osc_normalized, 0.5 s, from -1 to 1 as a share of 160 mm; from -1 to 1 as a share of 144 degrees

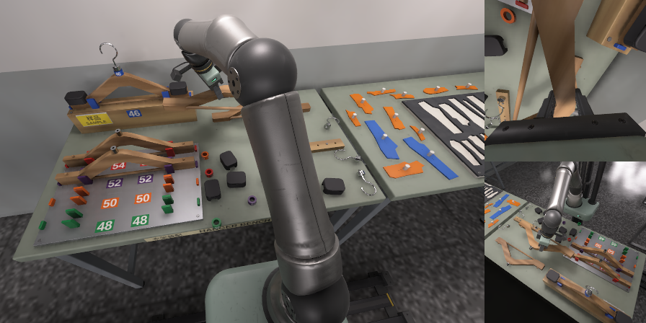R 678 120 175, 23 -26 -94, 90 41 11, 35. Base. Camera 7 138 626, 61 -10 -79, -16 -99 0

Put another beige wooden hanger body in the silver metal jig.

[-0.534, 0.597, 0.251, -0.008, -0.073, -0.021, 0.54, 0.000, 0.000, 0.000]
